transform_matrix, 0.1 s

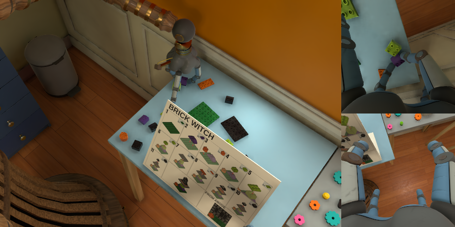R 645 -416 237, 49 9 -87, -36 -89 -29, 195, tips 0 -110 179, 109 0 179, 0 109 179, -109 0 179. L 680 363 24, 0 0 -100, -86 51 0, 29, tips 0 22 179, 146 0 158, 0 -26 179, -146 0 157. Base. Camera 460 -470 1198, 10 50 -86, 97 -22 -2
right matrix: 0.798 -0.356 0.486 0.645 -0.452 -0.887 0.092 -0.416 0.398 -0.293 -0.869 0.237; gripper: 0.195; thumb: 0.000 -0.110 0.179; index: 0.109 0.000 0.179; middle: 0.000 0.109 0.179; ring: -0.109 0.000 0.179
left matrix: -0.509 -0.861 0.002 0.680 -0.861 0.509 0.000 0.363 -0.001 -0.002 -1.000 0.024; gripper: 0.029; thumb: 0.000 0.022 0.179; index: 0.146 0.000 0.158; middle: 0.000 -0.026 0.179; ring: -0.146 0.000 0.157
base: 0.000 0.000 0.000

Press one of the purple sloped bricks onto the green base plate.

right matrix: 0.798 -0.356 0.486 0.646 -0.452 -0.888 0.092 -0.416 0.398 -0.292 -0.869 0.237
left matrix: -0.509 -0.861 0.002 0.680 -0.861 0.509 0.000 0.363 -0.001 -0.002 -1.000 0.027; gripper: 0.013; thumb: 0.000 0.015 0.174; index: 0.144 0.000 0.159; middle: 0.000 -0.014 0.173; ring: -0.144 0.000 0.159
